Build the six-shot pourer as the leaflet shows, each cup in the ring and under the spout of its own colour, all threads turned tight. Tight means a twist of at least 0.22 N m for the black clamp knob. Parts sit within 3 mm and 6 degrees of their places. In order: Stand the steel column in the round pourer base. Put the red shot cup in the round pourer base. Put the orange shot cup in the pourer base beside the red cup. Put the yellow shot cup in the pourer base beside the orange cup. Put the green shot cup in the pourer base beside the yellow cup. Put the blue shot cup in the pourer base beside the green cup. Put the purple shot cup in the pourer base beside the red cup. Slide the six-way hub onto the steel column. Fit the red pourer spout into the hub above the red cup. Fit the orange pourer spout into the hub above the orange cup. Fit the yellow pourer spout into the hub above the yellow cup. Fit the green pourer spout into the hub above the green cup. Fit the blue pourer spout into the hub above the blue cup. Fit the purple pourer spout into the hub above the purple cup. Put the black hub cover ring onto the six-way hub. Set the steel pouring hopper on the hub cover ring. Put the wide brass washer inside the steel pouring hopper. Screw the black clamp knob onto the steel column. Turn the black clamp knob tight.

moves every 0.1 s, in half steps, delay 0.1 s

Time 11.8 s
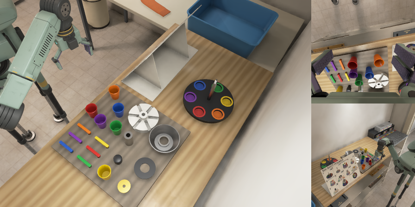C558 R426683412500600500574500567120e391661338

hold
R500494500
R500480500e500482500
R500466500e500466500
R500462500e499458498
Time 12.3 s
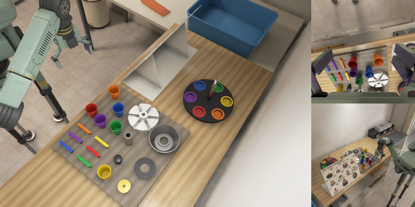C558 R426678412500600500574500567120e391657338

R500472500e499468498
R500484500e500482500
hold
hold
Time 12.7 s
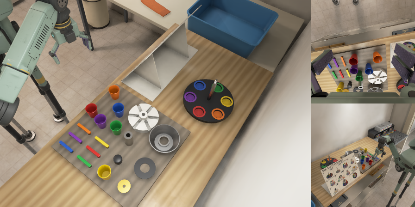C558 R426676412500600500574500567120e391653338

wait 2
R507502491500500500460
R517506478500500500460
R534516461500500500460
R546524447500500500460
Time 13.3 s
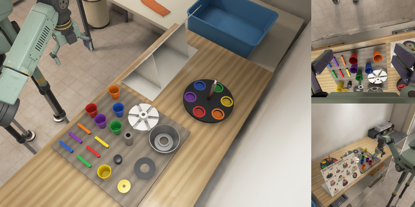C558 R429677408500600500574500567111e391655336

R559532431500500500460
R563534425500500500460e485526474
R566536422500500500466e474510478
R565536420
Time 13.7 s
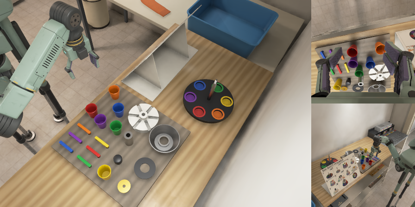C558 R442684393499600501574500567075e389661331

R565536420
R568538421e493514488
R568538421e489498494
R564534423497500497500
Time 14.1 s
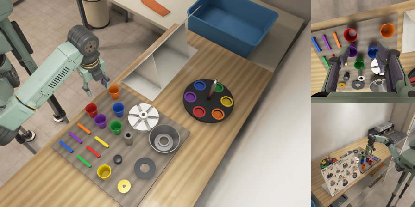C558 R454691378499600501574500567060e388664328

R566536422
R568538421
R568538421
R566536422
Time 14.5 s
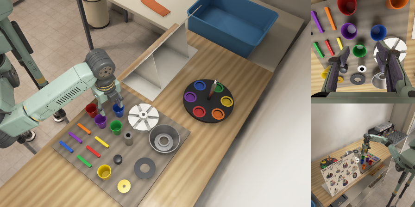C558 R467698362499600501574500567060e391669328

R562534428
R555528437
R542520453
R527512472
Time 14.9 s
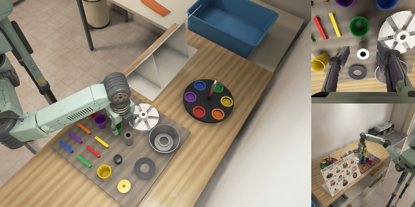C558 R479705348499600501574500567060e397673330

R513506488
hold
hold
R500498500
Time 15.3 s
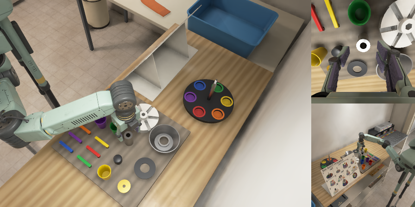C558 R482707345500600500574500567060e397673330

hold
hold
R500512500
R499524503
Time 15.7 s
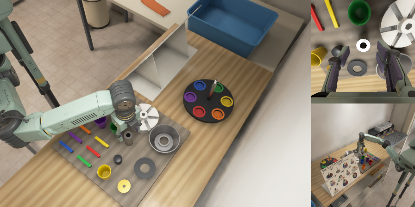C558 R482707345500600500574500567060e397674330

R499538503
R499542503e490508491
R498536501e489498494
R497524499500500500465e492492497
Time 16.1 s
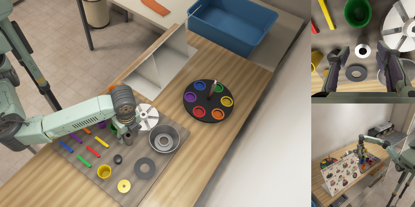C558 R481715346500600500574500567060e395675328

R500512500e497496499
R500506500
hold
hold
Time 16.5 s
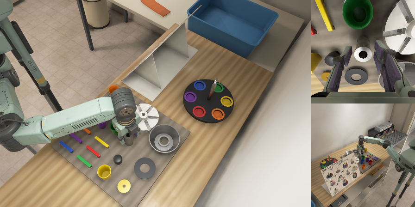C558 R481717346500600500574500567041e395675328

R500500500
hold
hold
R500500500500500500492
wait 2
R500490500
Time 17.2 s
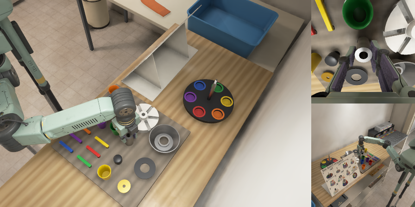C558 R481717346500600500574500567032e395675328

R500474500
R501444502
R500420504
R502402510
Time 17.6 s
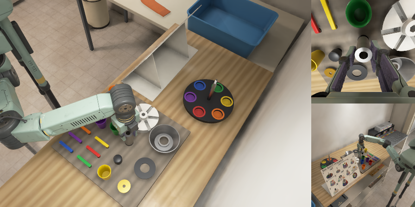C558 R481704346500600500574500567032e396670330

R502398510
R503402512
R502412510
R501438508
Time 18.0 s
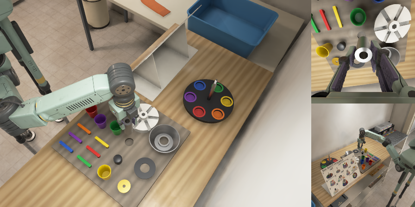C558 R482687348500600500574500567032e399661338

R500460506
R501482502
hold
hold
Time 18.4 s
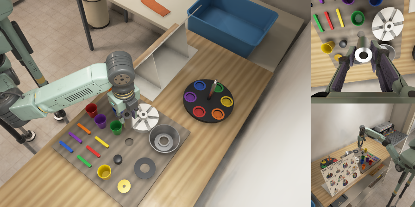C558 R482681349500600500574500567032e401658341

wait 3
B501502500
B502506500
B504512500
B506517500
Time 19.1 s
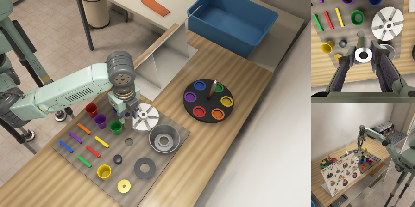C558 R483681349500600500574500567032e403658342

B508521500
B509525500
B510529500
B511533500
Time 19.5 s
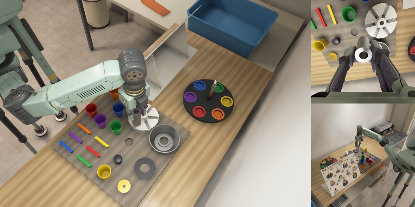C558 R492681353500600500574500567032e412658346

B513536500
B514539500
B515541500
B516544500
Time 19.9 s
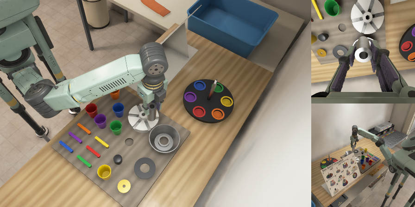C558 R507681359500600500574500567032e428658352

B516545500
B516545500
B516546500
B516545500
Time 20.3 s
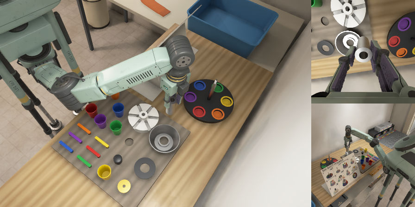C558 R526681367500600500574500567032e447658360

B515544500
B515543500
B515541500
B514538500
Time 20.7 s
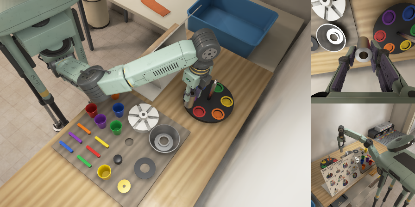C558 R544681375500600500574500567032e464658367

B513536500
B512533500
B510530500
B509526500
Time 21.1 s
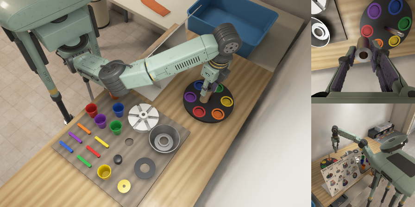C558 R558681381500600500574500567032e478658373

B508522500
B506517500
B504512500
B503507500
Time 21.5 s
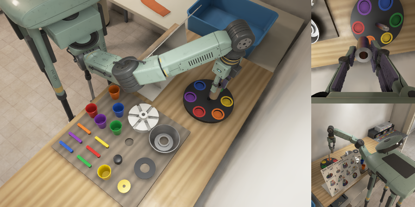C558 R567681384500600500574500567032e486658376

hold
hold
hold
hold
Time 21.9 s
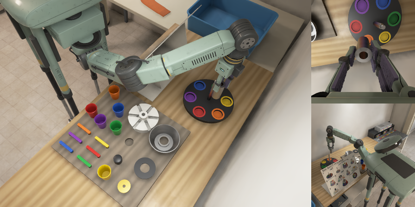C558 R568681384500600500574500567032e486658376

hold
hold
hold
R501488502
R500474506
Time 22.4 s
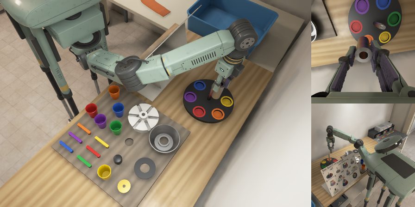C558 R568681385500600500574500567032e487658377

R504460520
R507456538e513468538
R511474560e514474535
R513494570e515488526
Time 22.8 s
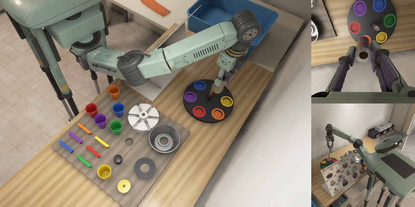C558 R569674390500600500574500567032e489653383

R510508558
R507508538
R502504516
hold
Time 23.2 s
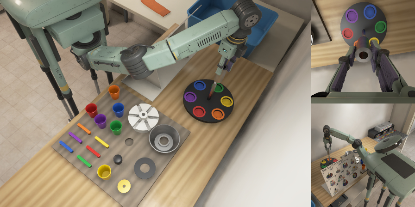C558 R571675401500600500574500567032e491653385

R500500500
hold
hold
R498504501
R496508501
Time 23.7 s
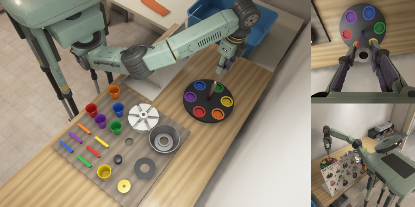C558 R571675401500600500574500567032e491653385

R494510500
R494510500
R496510501
R500510500
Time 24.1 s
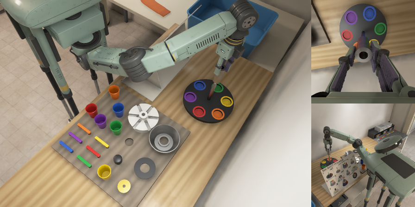C558 R570677401500600500574500567032e490654383

R500512500
R500512500
R500510500
R500510500
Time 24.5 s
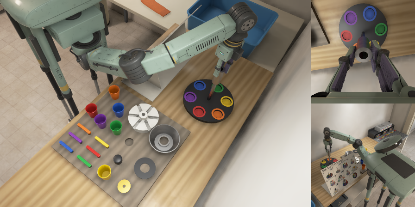C558 R570680401500600500574500567032e489655382

R500512500
R500512500
R500512500
R500510500
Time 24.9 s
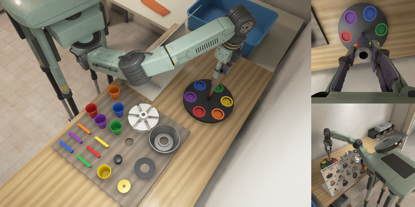C558 R570683401500600500574500567032e489656380

R500510500
R500510500
R500510500
hold
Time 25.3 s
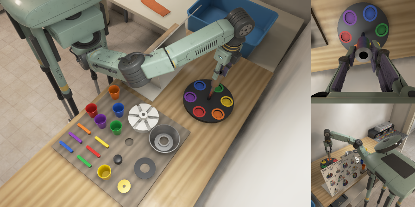C558 R570685401500600500574500567032e489657379

hold
hold
R500512500
R500528500
R500554500
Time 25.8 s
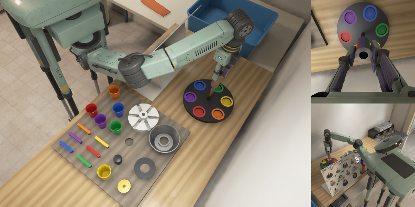C558 R570687401500600500574500567032e488659378

R500572500
R500584500
R500584500
R500568500
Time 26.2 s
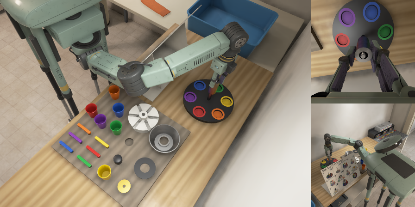C558 R570702401500600500574500567032e487666372

R500550500
R500532500
R500522500500500500522
R498512501
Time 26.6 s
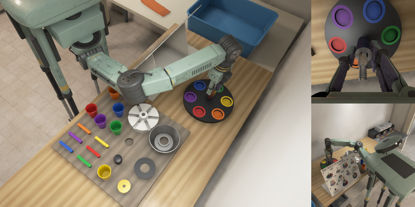C558 R570712401500600500574500567032e487670370

R500506500
hold
hold
hold
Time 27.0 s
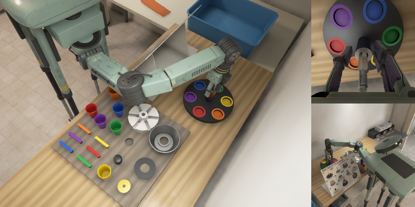C558 R570713401500600500574500567054e487670370

hold
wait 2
R500488500
R500470500
R498444501
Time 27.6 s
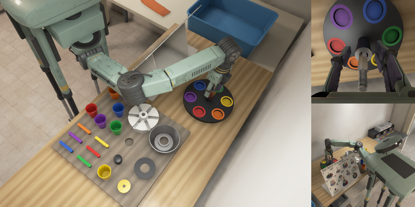C558 R570712401500600500574500567054e487669371

R498420501500500500512
R497400497
R492394497
R484396493
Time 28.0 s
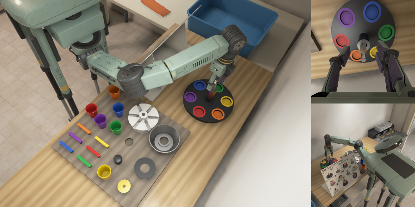C558 R569691401500600500574500567066e487660376

R477414490
R465446482
R451480474
R430506465e431494452
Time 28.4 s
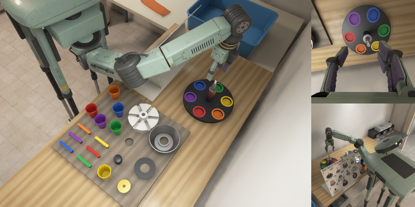C558 R562679397500600500574500567066e482655375

R415520459
R404526454
R403526452
R402526453
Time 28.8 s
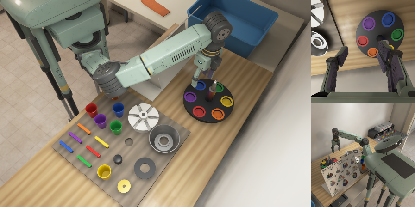C558 R545683390501600499574500567066e463657363

R402526453
R399528452
R402526455
R399528458
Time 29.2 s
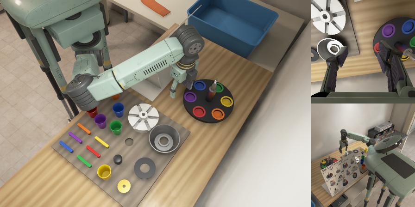C558 R525688380501600499574500567066e442662355

R397526464e395524486
R396526471e381504504
R394526478e380504513
R392528487e386518516
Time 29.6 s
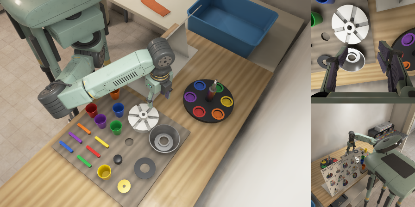C558 R503694373501600499574500567066e418665355

R394526493e383510530
R392526500e381506541
R391524507e380500556
R392526511e385510561
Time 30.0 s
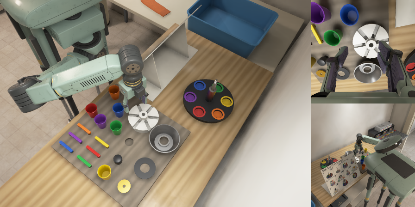C558 R478700373501600499574500567066e393668363

R390528512e384510577
R390526512e387510590
R392524511e395514598
R400524510e408518599
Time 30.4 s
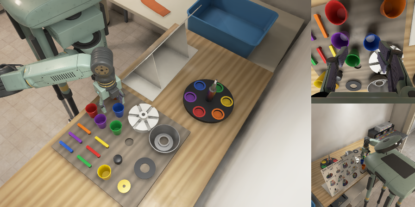C558 R458705375501600499574500567066e369671381

R413520509e428516594
R436514506e451518567
R458510504e471504551
R483506500e489494526
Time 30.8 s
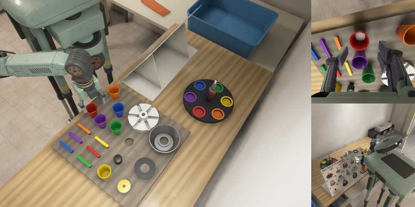C558 R442708377501600499574500567066e357674397

R494502500
hold
hold
R502510499
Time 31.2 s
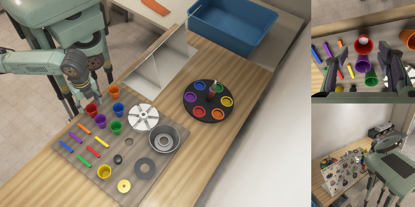C558 R440709377500600500574500567066e356674398

R503522501
R501532502
R498536501
R498532501
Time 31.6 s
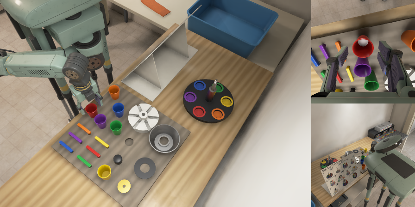C558 R440715377500600500574500567066e356677397

R500522500500500500477
R500510500e498498505
R500506500
R500502500
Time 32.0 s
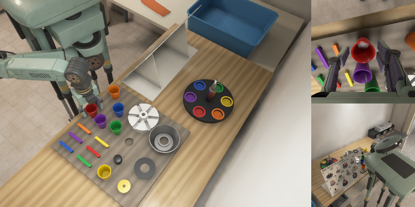C558 R440718377500600500574500567053e355678398

hold
hold
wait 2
R500486500
R500470500
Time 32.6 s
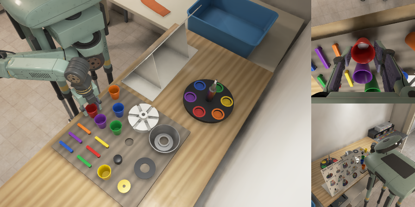C558 R440717377500600500574500567047e355677398

R504444499
R508424499e517458495
R521406498e530438490
R535404497e542434477
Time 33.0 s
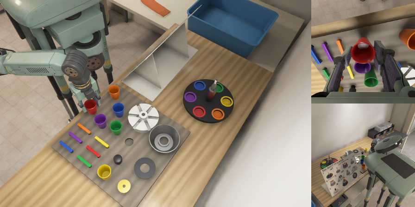C558 R442702376500600500574500567047e359669397

R559416491e562454434
R582440489e581478401
R598474487e595490393
R606498486e600490406
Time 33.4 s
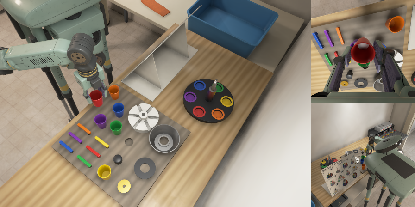C558 R455690375500600500574500568047e374662380

R611510486e601492419
R611516486e598492433
R610518488e600494443
R613518491
